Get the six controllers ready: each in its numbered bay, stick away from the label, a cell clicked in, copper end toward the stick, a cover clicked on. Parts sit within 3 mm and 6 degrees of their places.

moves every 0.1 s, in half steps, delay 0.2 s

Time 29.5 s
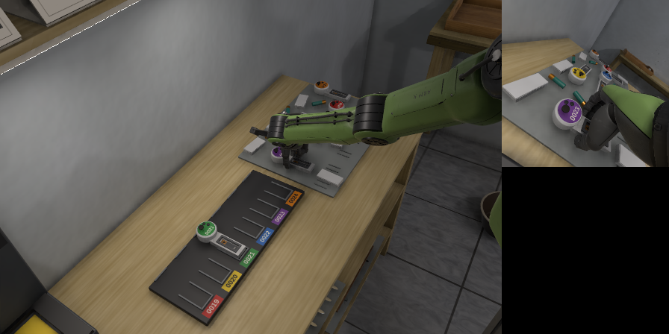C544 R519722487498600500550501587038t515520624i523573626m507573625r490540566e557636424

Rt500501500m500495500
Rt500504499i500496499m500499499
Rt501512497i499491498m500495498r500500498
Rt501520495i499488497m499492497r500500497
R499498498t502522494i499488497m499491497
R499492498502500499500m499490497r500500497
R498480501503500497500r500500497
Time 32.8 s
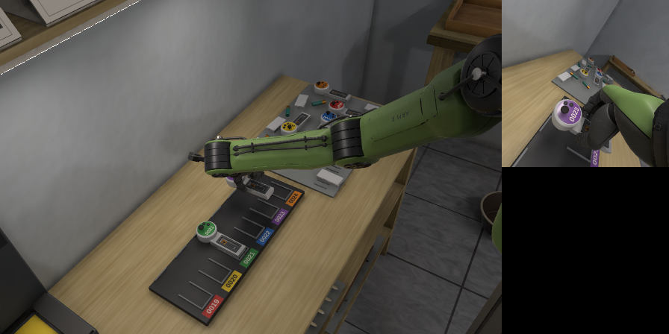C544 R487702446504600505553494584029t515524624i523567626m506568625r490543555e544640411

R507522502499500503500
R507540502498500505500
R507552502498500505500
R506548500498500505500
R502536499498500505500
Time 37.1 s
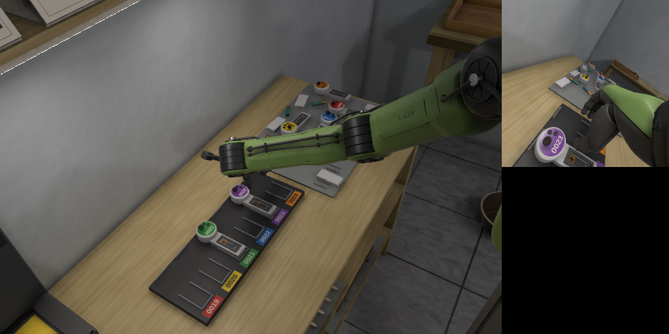C544 R494705457499599514549488586047t515516625i523577626m506577625r490540566e552640417

R555480597523462500500
R552474590520454497500
R545474571515448495500
R536478546507446491500
R532486523501446485500
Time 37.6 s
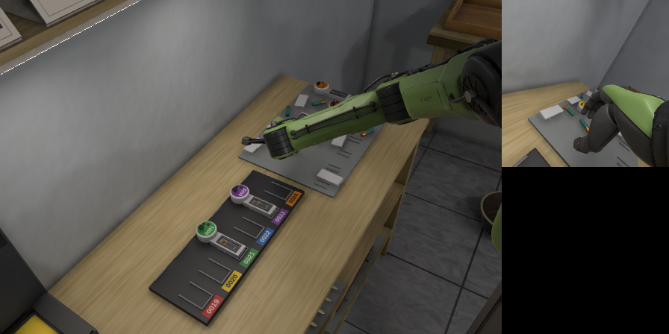C544 R508700484491594533520469593047t515516625i523577626m506577625r490540566e573628434

R528494500495446481500
R532506482488450479500t500501500
R537516467483454476500
R543522459480460475500
R544524456481468477500
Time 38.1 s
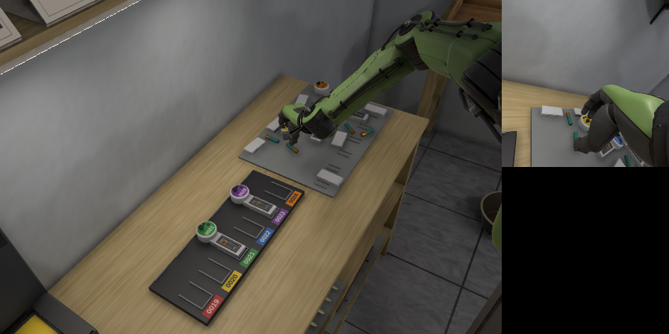C544 R516697489487595528473469591047t515516625i523577626m506577625r490540566e580604447

R538520465484476480500
R530512476491486486500
R519506487495492491500
hold
hold
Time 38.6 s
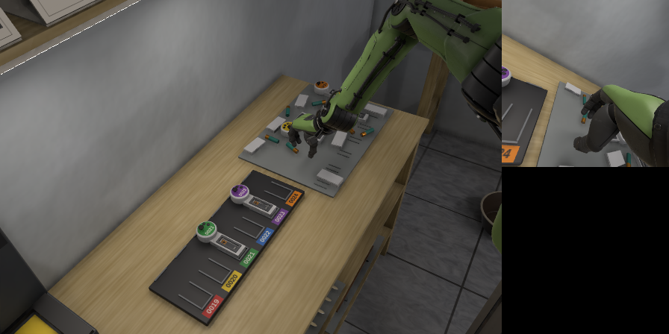C544 R527703479501599510441492581046t515516625i523577626m506577625r490540566e576592450

hold
hold
B500500501
B500500507
B500500518
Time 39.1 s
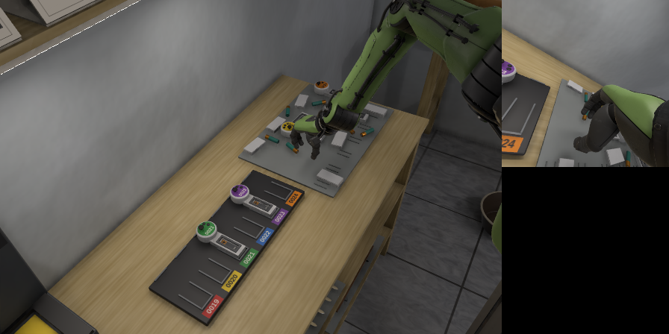C544 R528703478503600509440494580046t515516625i523577626m506577625r490540566e575591451

B500500531
R497500497 B500500542
R497498497500500500500 B500500552
R499498496 B500500561
B500500569
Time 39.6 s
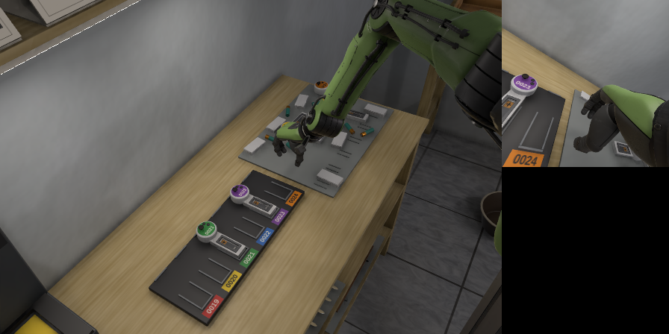C544 R513703469502600509432494573046t515516625i523577626m506577625r490540566e565592448

R499500498 B500500574
B500500576
B500500577
B500500576
B500500573
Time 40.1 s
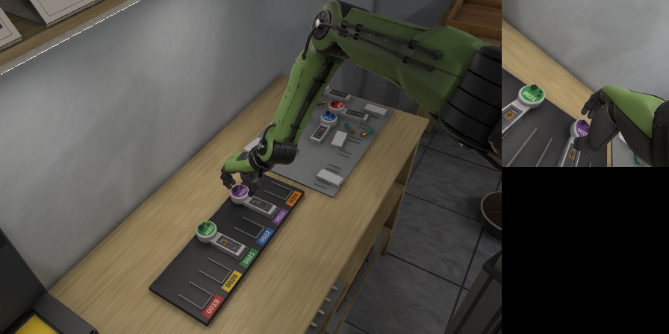C544 R479703439499600509415494552046t515516625i523577626m506577625r490540566e536592433

B500500566
B500500559
B500500550
R501500502 B500500540
B500500528
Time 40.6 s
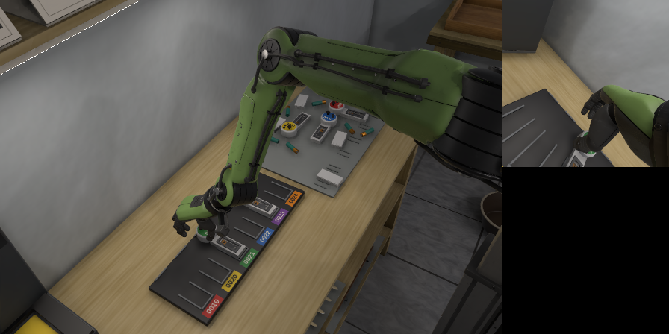C544 R456703403497600509405494529046t515516625i523577626m506577625r490540566e512591411

R501500502 B500500516
R501500504 B498500505
B491500500
B481500498
B471500499
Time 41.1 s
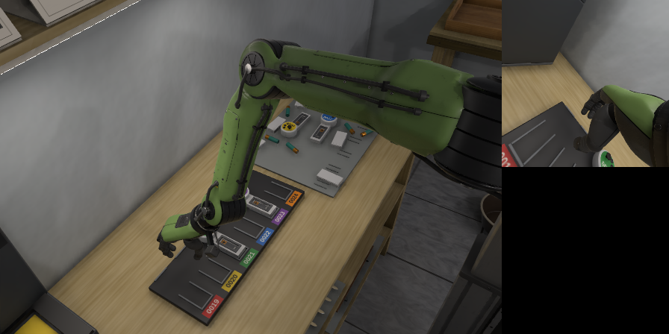C544 R451703392496600509403495522046t515516625i523577626m506577625r490540566e505591402

B462500499
B453500499
B445500499
B440500499
B436500499
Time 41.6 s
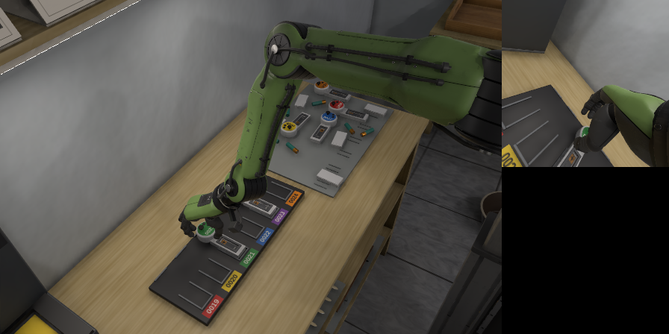C544 R463703409497600509403495523046t515516625i523577626m506577625r490540566e515591416

B433500499
B432500499
B434500499
B436500500
B440500500
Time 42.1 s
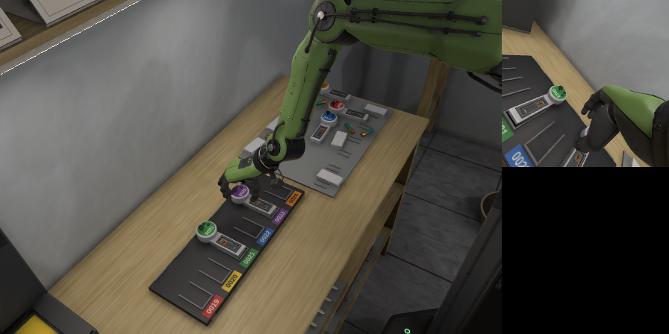C544 R485703438496600509403494523046t515516625i523577626m506577625r490540566e536591444

B446500499
B454500499
B462500500
B471500500
R499500496 B482500500
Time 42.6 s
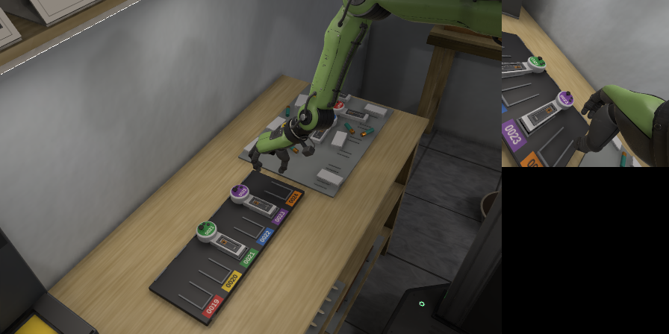C544 R502703460496600509403494523046t515516625i523577626m506577625r490540566e555591469

B492500499
B499500493
B501500479
B500500462
R504500505 B500500448
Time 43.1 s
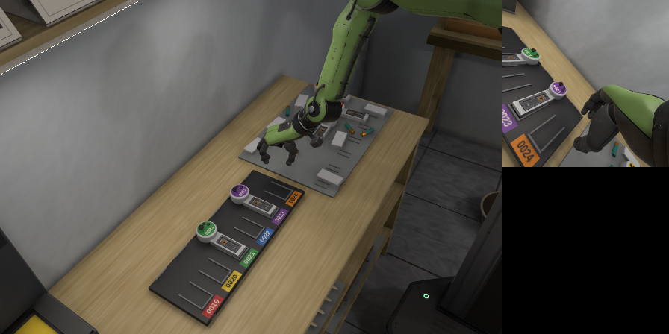C544 R508703469497600509403494524046t515516625i523577626m506577625r490540566e561591477

R505500507 B500500438
R501500504500502500500 B500500433
B500500431
B500500433
R502500499500500500500 B500500440
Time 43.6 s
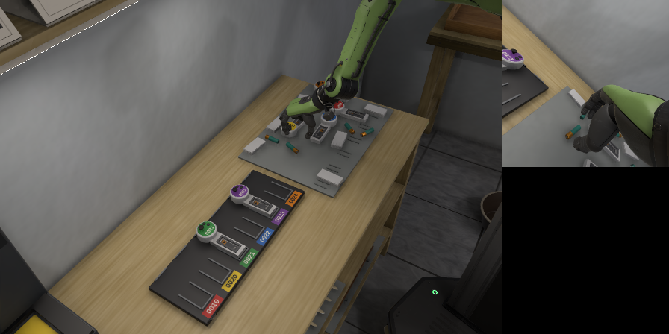C544 R523703497498600509410495543046t515516625i523577626m506577625r490540566e578591495

R502500499 B500500450
R499498498 B500500463
R497498497 B500500479
hold
R499500496
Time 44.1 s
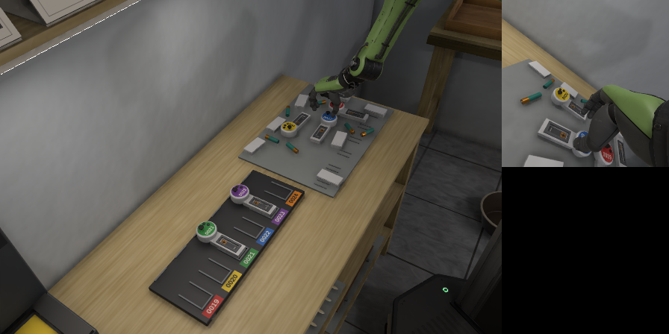C544 R547703525500600509421494561046t515516625i523577626m506577625r490540566e599591510

hold
hold
hold
R500506500498498501500
R498514501
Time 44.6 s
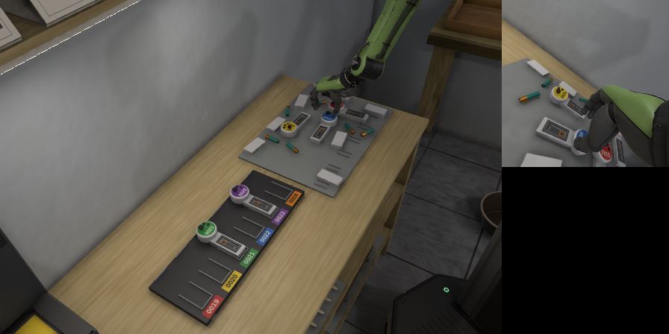C544 R547703525500600509421494561046t515516625i523577626m506577625r490540566e600592511

R499532503494494502500
R499550503492488503500
R498562501491486503500
R496564499489486504500
R496550499493488505500
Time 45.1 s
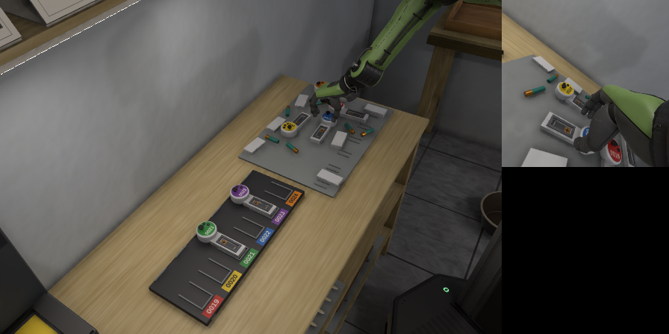C544 R547712525499600505417496556046t515516625i523577626m506577625r490540566e610602511

R497530499497494503500
R497516499499498503500
R498508501498498501500
hold
R500500500500500500500
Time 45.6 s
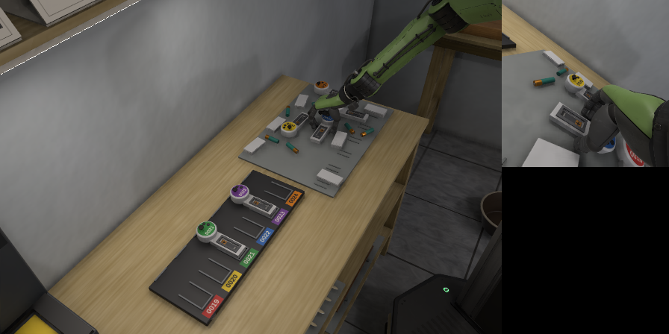C544 R547722525496600499414497550046t515516625i523577626m506577625r490540566e616618505

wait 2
Rt500504500i500495500m501496500
Rt500505500i500494500m501495500
Rt500505500i500494500m500495500
Rt500505500i500494500m500495500
Rt500505500i500494500m500495500
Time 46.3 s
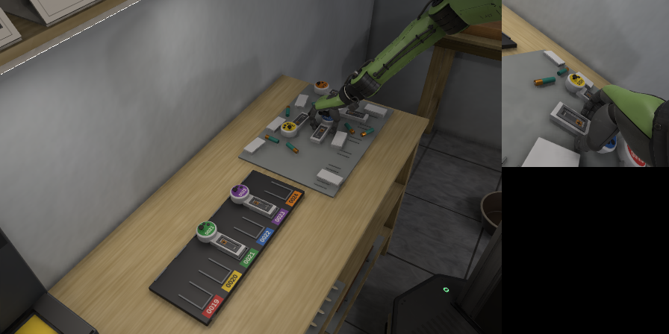C544 R547722525496600499414497550040t515519625i523573626m507574625r490540566e616618505

Rt500505500i500496500m500495500
Rt500500499i500499500m500498500
Rt501509498i500494498m500497499r500500499
Rt502517495i499490497m500493497r500500497
Rt502524493i499488496m499490496
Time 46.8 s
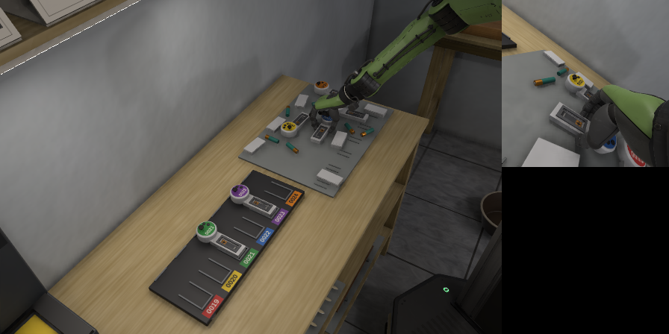C544 R547722525496600499414497550032t515522625i524569626m506569626r490540566e616618505

R500498500t502523494r500500497
R498492501t502522494r500500497
R498482501
R499462503499502498500m500491497r500500497
R497442503498502494500
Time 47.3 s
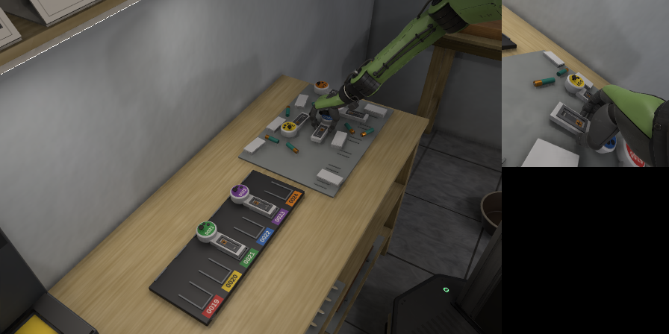C544 R546721525496600499414497550029t514524624i524567625m506568625r490540561e616618505

R492432501500502494500r500501497
R484434497501502491500
R475450496498488490500
R470468500496470489500t503522494r500501498
R479482506493458488500
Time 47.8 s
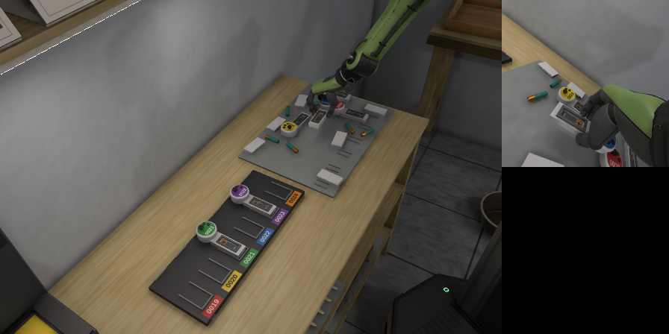C544 R544707525501600499414501552029t514524624i524567625m506568625r490541558e605597511

R496490508490450489500
R505488507488446491500r500502499
R508482505489444498500
R515476505488444502500
R518470504487444505500
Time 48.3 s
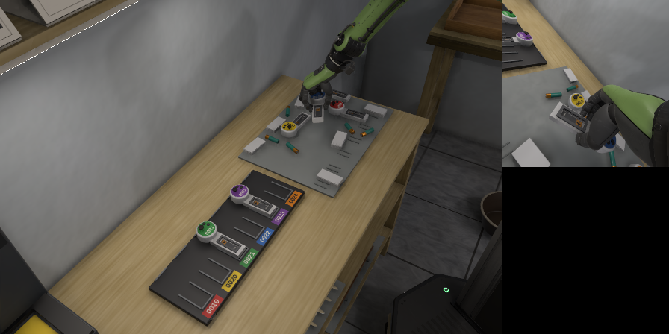C544 R541701526513599494401513509029t514524624i524567625m506568625r490543555e598592510

R521464505486444507500
R525462504487446511500
R524462502488454513500
R521464499490462512500
R516474498493474509500
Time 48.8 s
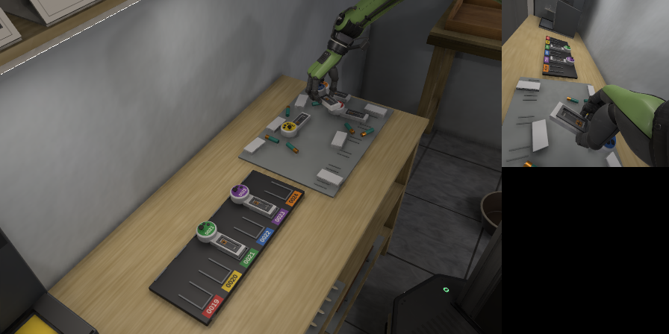C544 R546694528511599490408506462029t514524624i524567625m506568625r490544555e601595510

R513484500496484506500
R506494500497492503500
hold
R499498498
hold
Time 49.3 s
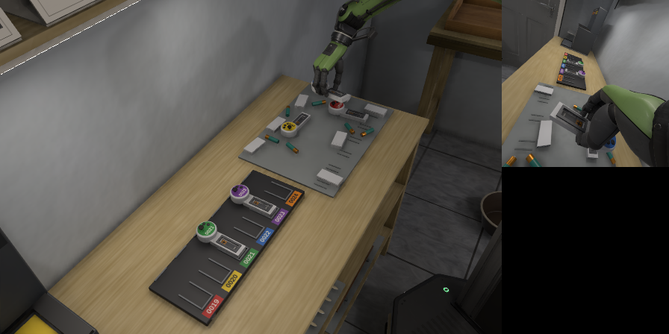C544 R549688528505599485419496442029t514524624i524567625m506568625r490544555e602596510

hold
R500500500 B506500508
B515500522
R494500496t504522494i498488497 B526501538
B535502551
R490500491 B542502561
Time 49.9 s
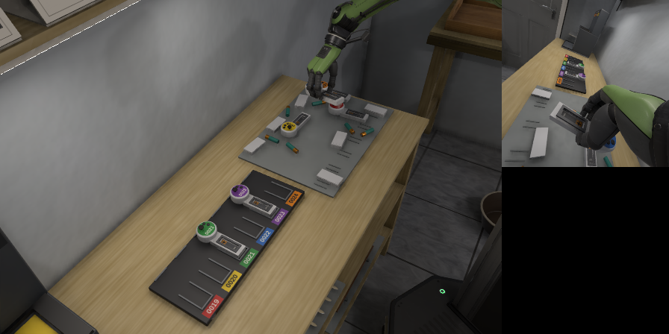C544 R542688522505599485421495439029t515524624i524567625m506568625r490544555e597597507

B546503567
R501498497 B549503571
B548503570
B545503565
B540502558
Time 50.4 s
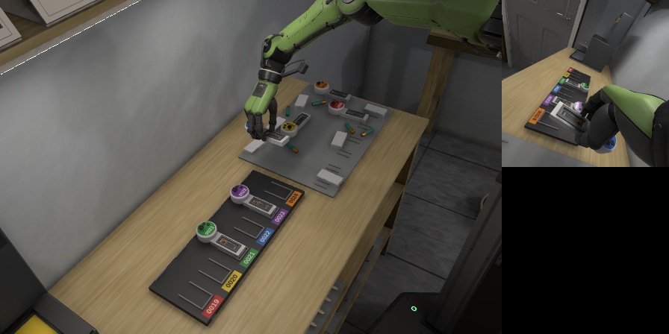C544 R496688474509599487438496422029t516524624i524568625m506568625r490544555e555596477

B532502545
R504498505 B522501531
R505498507 B511501515
R506498511
hold
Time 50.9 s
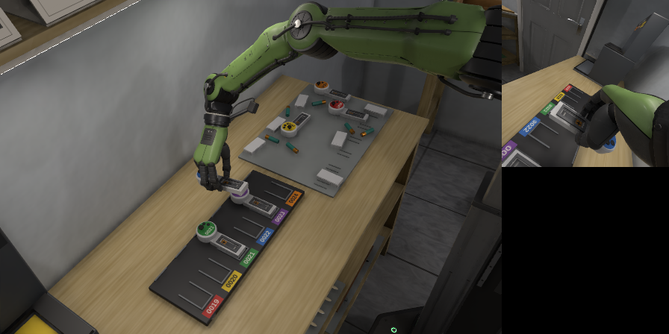C544 R471688433512599490453496412029t516524624i524568625m506568625r490544555e527596443

hold
hold
hold
hold
hold
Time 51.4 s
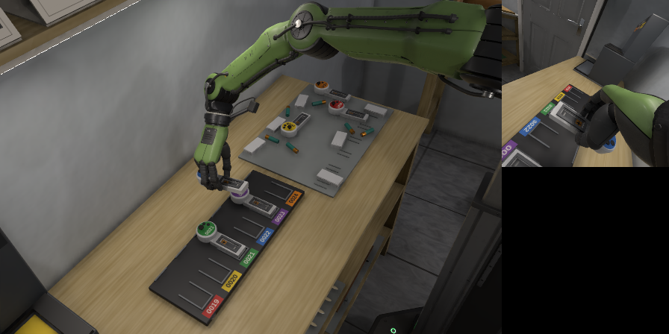C544 R471688434511599489453496412029t516524624i524568625m506568625r490544555e526596443

Rt501522494 B500500500
R500504500
R499518498e500520500
R500534500e500534500
R500546500e503544501
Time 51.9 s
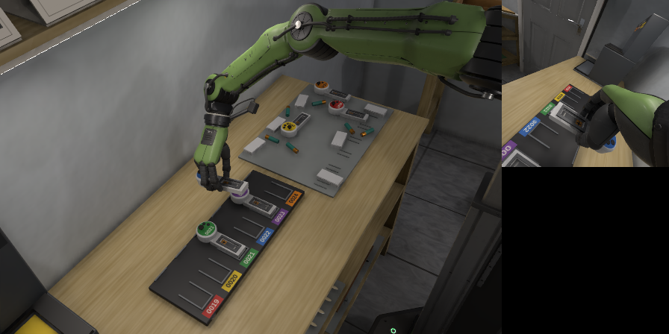C544 R471688434511599489453496412029t515524624i524567625m506568625r490544555e526597442

R500550500e503546501
R498544501e500544500
R498530501e497534499
hold
hold
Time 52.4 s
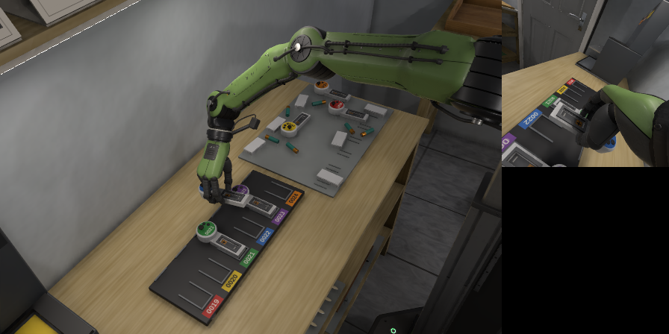C544 R471700434511599489453496412029t514524624i524567625m506568625r490544555e526608443

hold
hold
hold
R509508495499502498500
R519516489498504494500
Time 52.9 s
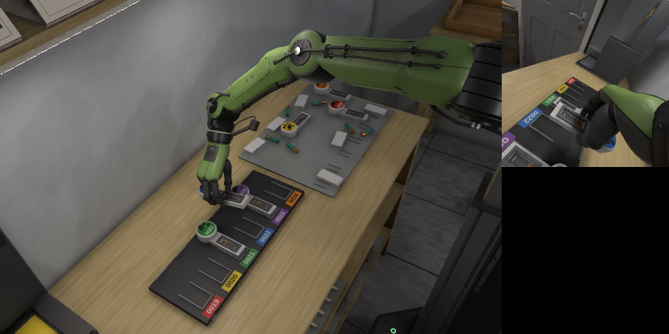C544 R471701434511599489453496412029t514524624i524567625m506568625r490544555e526610442

R532534482498506494500
R539550477501510496500
R531554485505512502500
R512548493508510510500
R504532499506506511500
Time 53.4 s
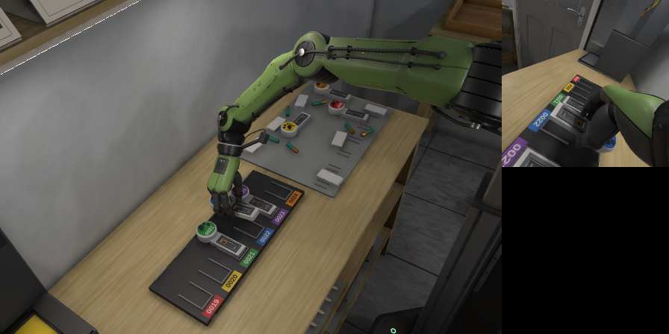C544 R478710430514598488447497415029t514524624i524567625m506568625r490544555e529612444

R499516498504504505500
Rt504522494m500490496
hold
hold
R500502500501500502500
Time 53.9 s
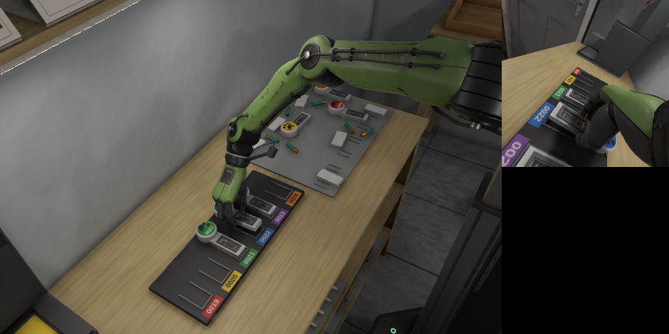C544 R479716430509599491444498417029t515524624i524567625m507568625r490544555e532615446

R500504500501500504500
R502510499502498506500
R504512499503498508500
R504512499505500507500
R502510499504500505500
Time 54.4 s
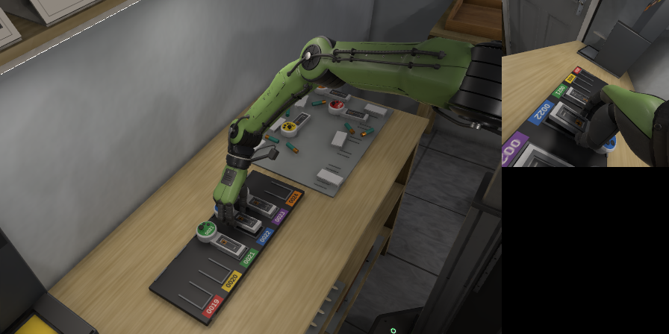C544 R479717430506600492444497417029t516524624i524567625m507568625r490544555e533616446

R499506498
R500504500501500502500
R498502501
R500500500t501522494m499491497
hold
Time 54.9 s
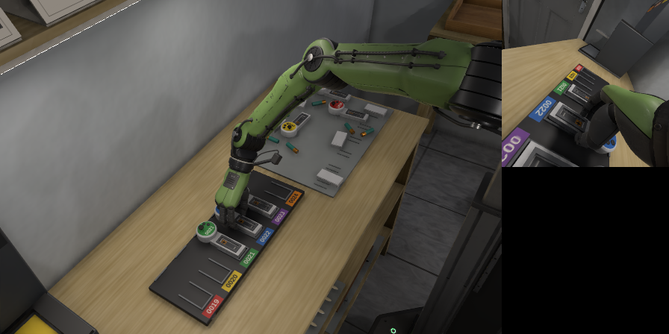C544 R479720430502600495445497417029t516524624i524567625m507568625r490544555e534617447

hold
hold
Rt501517496i499491498m500493498
Rt501506499i499497499m500498499
Rt500499500i500501500m500501500
Rt500498500i500502500m500502500
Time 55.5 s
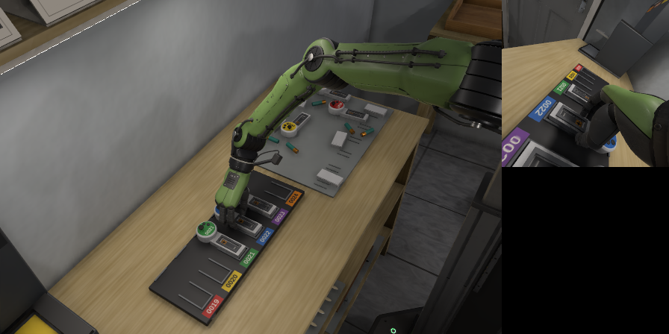C544 R479720430502600495444497417029t515524624i524567625m507568625r490544555e534617447

Rt500497500i500503500m500503500
Rt500496500i500504500m500504500
Rt500493500i500507500m500506500r500498504
Rt500496500i500506500m500505500r500499505
Rr500499505
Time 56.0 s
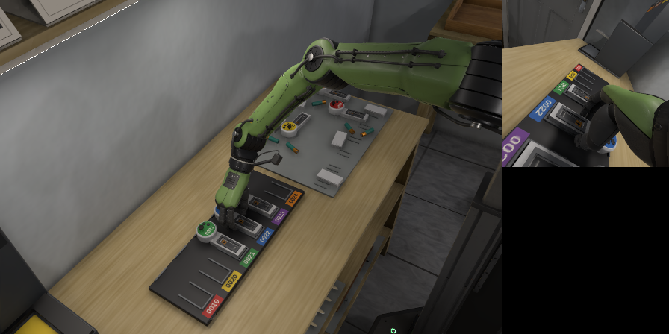C544 R479720430502600495444497417036t515520624i524571626m507572625r490544555e534617447

Rr500499506
Rm499501500
Rr500499504
Rr500499502
hold
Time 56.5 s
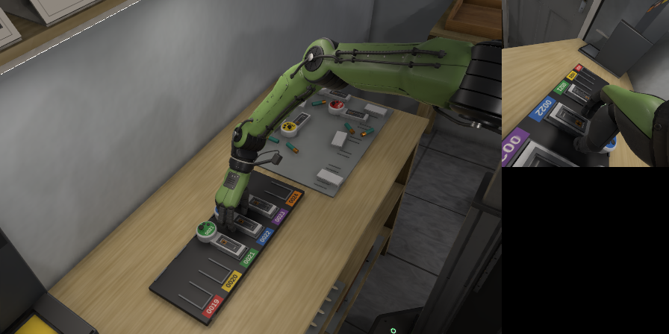C544 R479720430502600495444497417046t515516624i524577626m507577625r490541564e534617447

hold
R500496500
R500484500e498486501
R500468500e500468500
R502452499e497456499
R504444499e496450499
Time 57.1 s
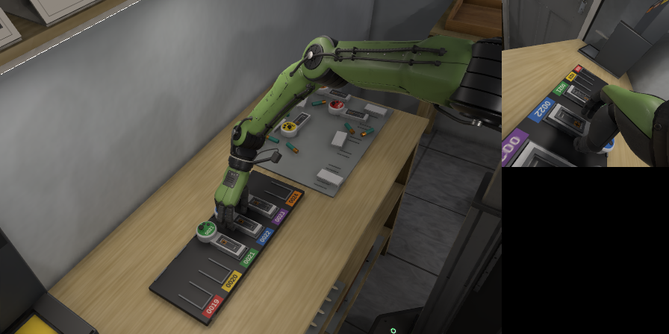C544 R479717430502600495445497417046t515516624i524577626m506577625r490540566e534616447

R502444499e496450499
R502448499501500502500e497454499
R502452499e500456500
R504456499e502458499
R504466499e507464502
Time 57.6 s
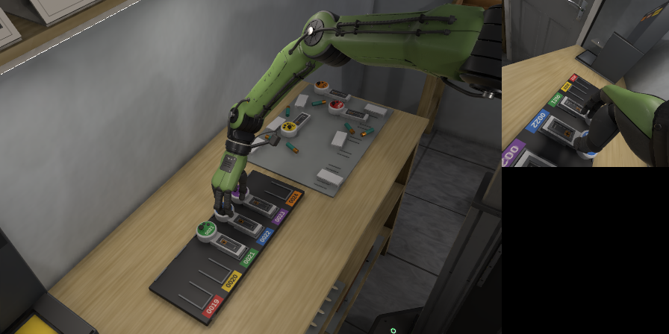C544 R479704430503600495446497416046t515516624i524577626m506577625r490540566e533603446

R502482499e504482501
hold
hold
hold
hold
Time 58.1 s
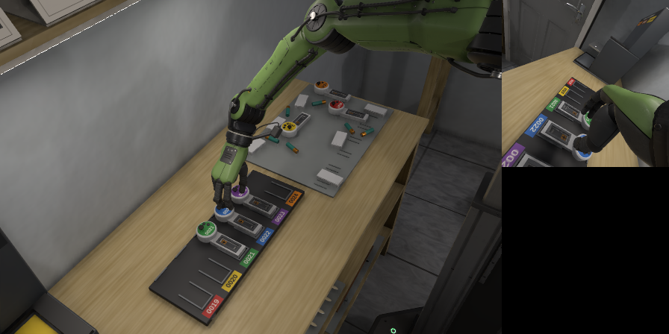C544 R479698430502600495445497417046t515516624i524577626m506577625r490540566e534596447

R502502506501508497500
R504508516504518494500
R504514528507532489500
R506518538508544486500
R506520547509550488500
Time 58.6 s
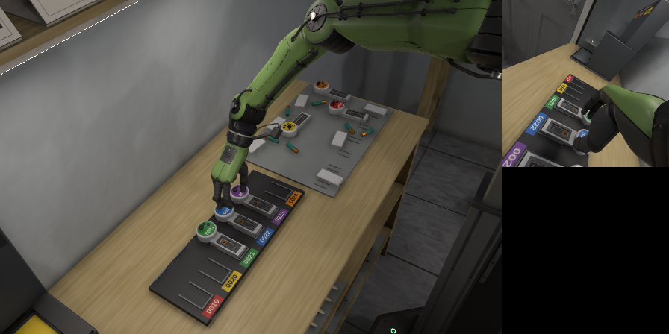C544 R479699432504600496440499420046t515516624i524577626m506577625r490540566e534596447

R507518553511554490500
R505514554509556490500
R505512554508556493500
R505510556509556497500
R508508557508556499500
